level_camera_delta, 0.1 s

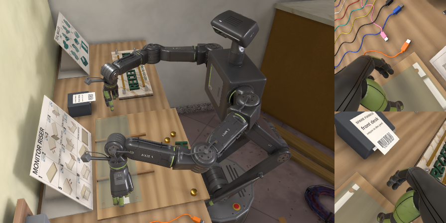R -273 897 1091, 12 95 -30, -35 32 88, 60, tips 15 9 124, 24 84 126, 6 84 125, -10 40 66, -21 39 60. L -171 904 598, -8 94 34, -19 -35 92, 60, tips 15 -9 125, 24 -84 125, 7 -84 126, -10 -40 66, -21 -39 59. Base. Camera 984, 1 65 76, 100 -1 0

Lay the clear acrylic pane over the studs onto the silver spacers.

R500508477497517499499t500500500i500500500m500500500r500500500l500500500 L500508497500499500499t500500500i500500500r500500500l500500500 B500500500
